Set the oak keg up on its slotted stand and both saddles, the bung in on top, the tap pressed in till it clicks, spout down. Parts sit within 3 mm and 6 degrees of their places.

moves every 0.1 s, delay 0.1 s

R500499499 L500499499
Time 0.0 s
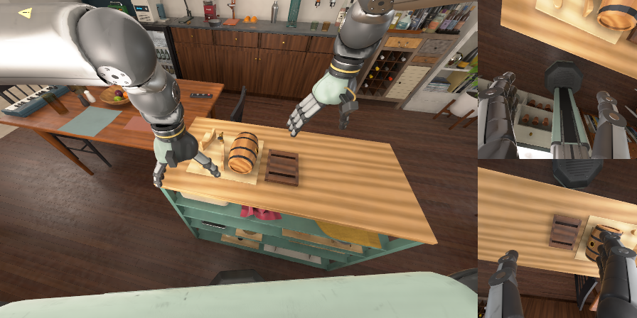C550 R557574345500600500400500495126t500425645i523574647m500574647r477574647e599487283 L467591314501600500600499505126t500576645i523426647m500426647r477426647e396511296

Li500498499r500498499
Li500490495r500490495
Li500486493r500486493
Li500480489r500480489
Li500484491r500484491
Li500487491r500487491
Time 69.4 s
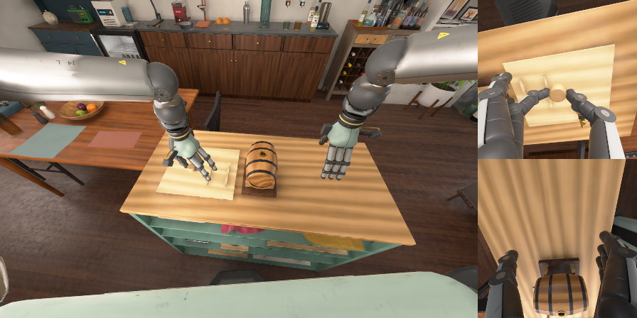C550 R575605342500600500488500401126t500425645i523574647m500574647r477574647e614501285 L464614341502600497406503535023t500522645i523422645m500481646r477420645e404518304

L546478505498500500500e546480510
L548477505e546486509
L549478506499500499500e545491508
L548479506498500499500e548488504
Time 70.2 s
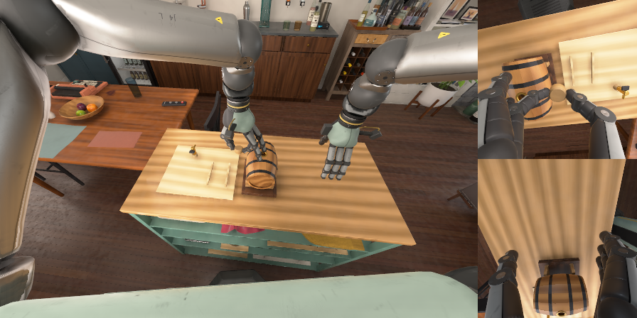C550 R575605342500600500488500401126t500425645i523574647m500574647r477574647e613501285 L506597346502600491406505535023t500522645i523422645m500481646r477420645e446506308

L547489505499500499500
L532502503
L516513501500500500500
L505512500
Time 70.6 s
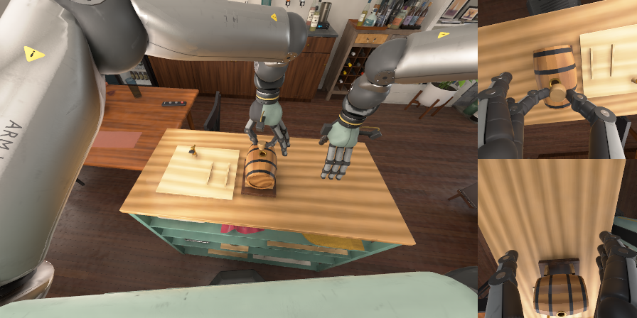C550 R574605342500600500488500401126t500425645i523574647m500574647r477574647e613501285 L520596348502599490406505535023t500522645i523422645m500481646r477420645e460508306

hold
hold
hold
hold
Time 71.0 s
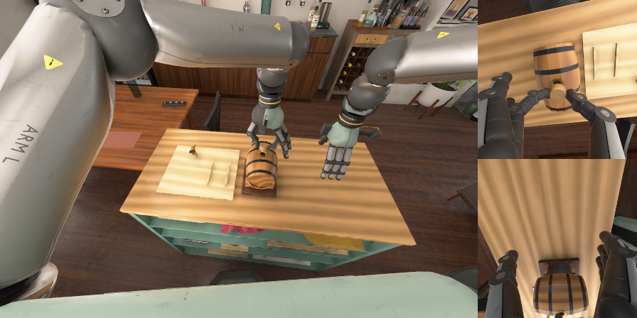C550 R574605342500600500489500401126t500425645i523574647m500574647r477574647e613501285 L522598348502599489406506535023t500522645i523422645m500481646r477420645e463511307

hold
hold
hold
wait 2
L498499498
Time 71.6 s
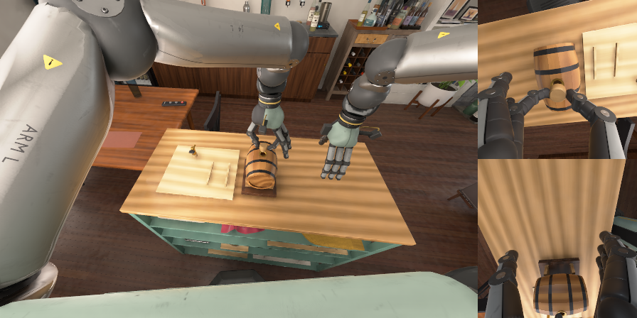C550 R574605342500600500488500401126t500425645i523574647m500574647r477574647e613501285 L522598348502599490406506535023t500522645i523422645m500481646r477420645e462511307

hold
hold
hold
L499504498500500499500
L499508497499500499500
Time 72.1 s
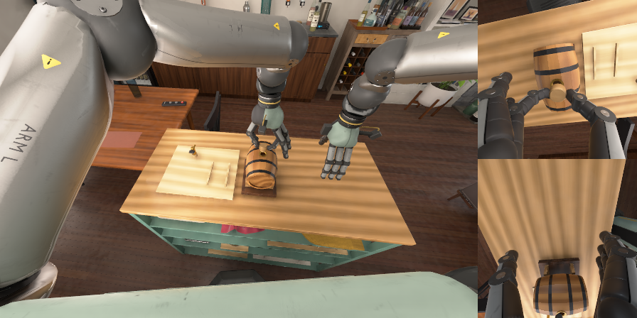C550 R574605342500600500489500401126t500425645i523574647m500574647r477574647e613501285 L521598348502599490406506535023t500522645i523422645m500481646r477420645e462511307

L499510497499500499500
L500510497
L499510498
L499509498
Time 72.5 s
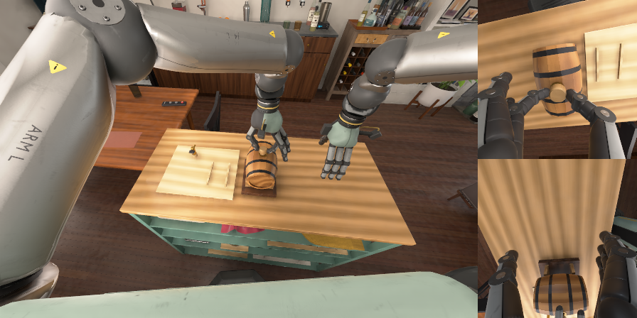C550 R574605342500600500489500401126t500425645i523574647m500574647r477574647e613501285 L522603347503599488406507535023t500522645i523422645m500481646r477420645e461514308

L498506498
hold
L498500499
hold
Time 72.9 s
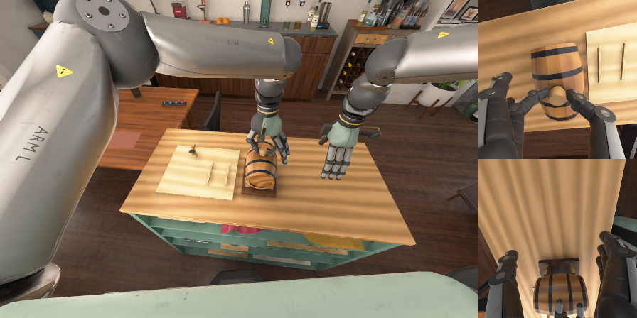C550 R574605342500600500488500401126t500425645i523574647m500574647r477574647e613501285 L522605347503599489406507535022t500521644i523422645m500481646r477420645e461515309

hold
L499494498
L499489498t500493497m500510497r500502500
L499491499t500492497m500510497
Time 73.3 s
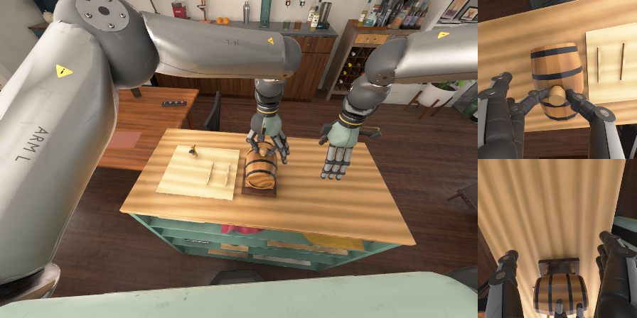C550 R574605342500600500489500401126t500425645i523574647m500574647r477574647e613501285 L522604347503599488406507535020t500521644i523422645m500483646r477420645e461513308

L499496499
hold
hold
hold
L499501499496500503500
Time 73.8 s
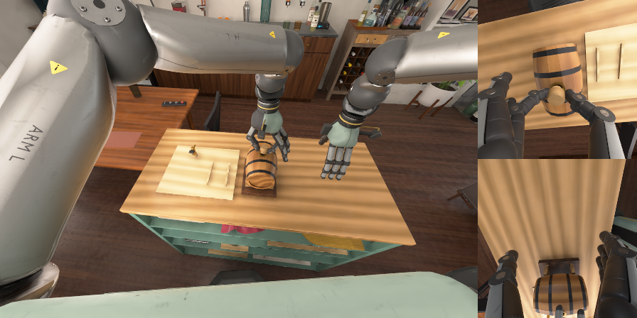C550 R574605342500600500489500401126t500425645i523574647m500574647r477574647e613501285 L522602348503599489406507535020t500520644i523422645m500483646r477422645e461513308

L500501500493500505500
L502500500494500505500
L501499499497500503500
hold
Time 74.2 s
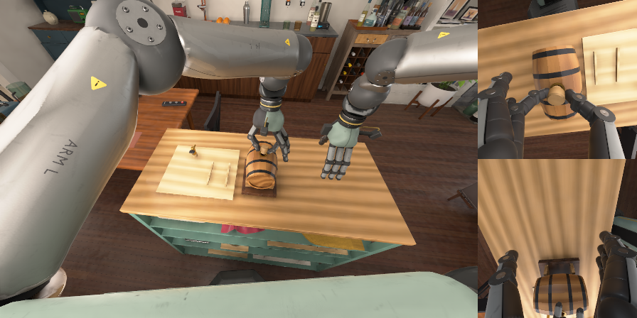C550 R574605342500600500489500401126t500425645i523574647m500574647r477574647e613501285 L522603348498598481406504534020t500520644i523422645m500483646r477422645e471516306

hold
hold
hold
hold
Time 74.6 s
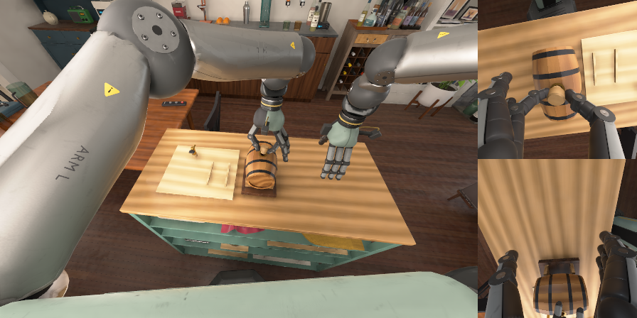C550 R574605342500600500489500401126t500425645i523574647m500574647r477574647e613501285 L522603348497598480406504534020t500520644i523422645m500483646r477422645e473516305

hold
hold
hold
hold
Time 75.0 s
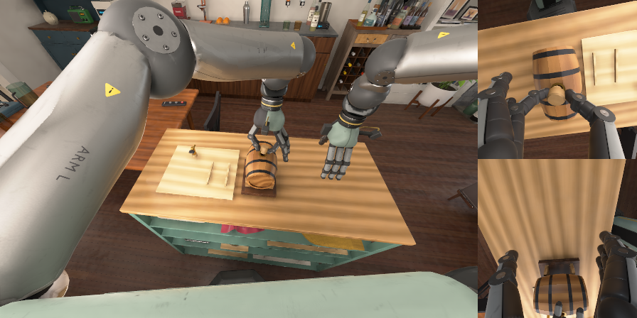C550 R574605342500600500488500401126t500425645i523574647m500574647r477574647e613501285 L522603348497598480406504534020t500520644i523422645m500483646r477422645e473516305

hold
hold
L498501498504499498500
L497501497509499495500
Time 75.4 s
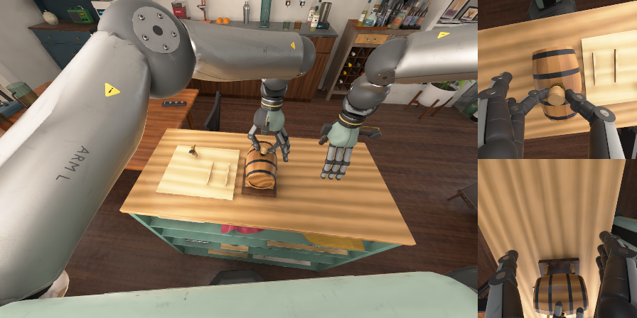C550 R574605342500600500489500401126t500425645i523574647m500574647r477574647e613501285 L522603348498598482406504534020t500520644i523422645m500483646r477422645e470516306

L496500497512499494500
L496500497512499494500
L498500497511499494500
L499500497511499494500
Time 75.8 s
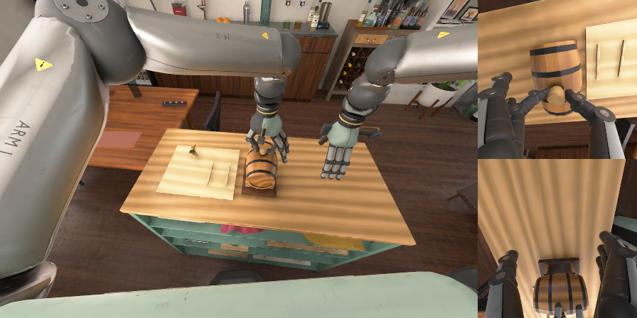C550 R574605342500600500489500401126t500425645i523574647m500574647r477574647e614501285 L522603348507600500406506533020t500520644i523422645m500483646r477422645e454513310

L499500497511498495500
L498500498510499495500
L498500498507500496500
hold
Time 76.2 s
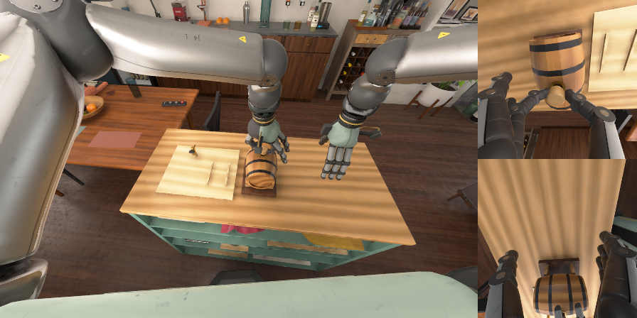C550 R574605342500600500488500401126t500425645i523574647m500574647r477574647e613501285 L521604348513598514406508532020t500520644i523422645m500483646r477422645e444513311

hold
L500499499
hold
hold
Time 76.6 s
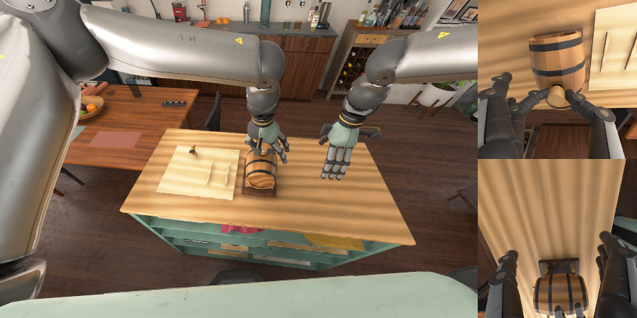C550 R574605342500600500488500401126t500425645i523574647m500574647r477574647e613501285 L521604348514598514406508533020t500520644i523422645m500483646r477422645e444513311

hold
L499502499e504499499
L500504500501499500500e505500500
L499505499
L499505499500500500500
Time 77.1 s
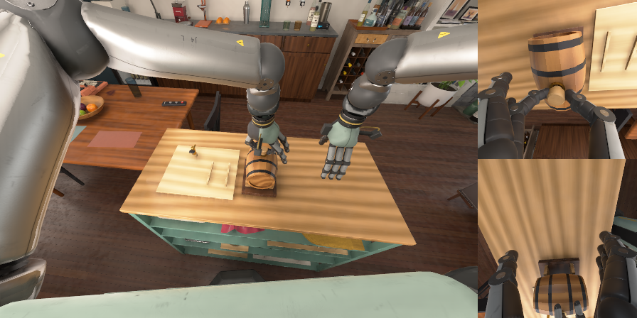C550 R574605342500600500489500401126t500425645i523574647m500574647r477574647e613501285 L522605348513598515406508532020t500520644i523422645m500483646r477422645e445512311

L499504499
hold
hold
hold
